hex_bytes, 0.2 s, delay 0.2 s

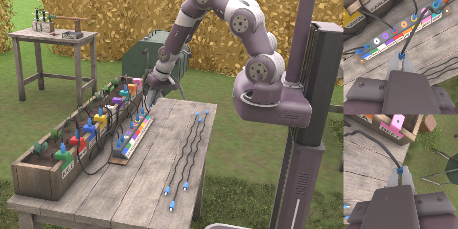R -17 513 1831, -44 85 29, -33 -45 83, 11. L -58 526 1367, -28 94 18, 77 11 63, 12. Base. Camera 716, 2 39 92, 100 -5 0

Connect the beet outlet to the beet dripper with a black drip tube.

97888282F868938933EF29A88E98AD812979721ED0800800800
